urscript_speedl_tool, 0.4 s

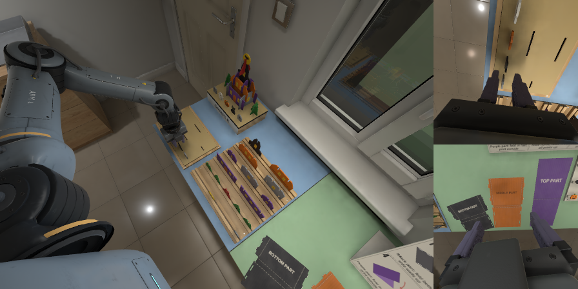R 415 584 -205, 0 100 0, 68 0 -74, 94. L -175 742 394, 0 100 1, 83 0 56, 28. Base. Head 47 63. Camera 837, 0 89 46, 100 0 0

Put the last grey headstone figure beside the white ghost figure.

speedl(in_tool([0.000, 0.000, 0.000, 0.00, 0.00, 0.00]), a=5) # right
rq_move(0) # right
speedl(in_tool([-0.232, 0.000, 0.000, 0.00, 0.00, 0.00]), a=5) # left
rq_move(178) # left
set_base([0.000, 0.000, 0.000])
set_head([0.00, 0.00])
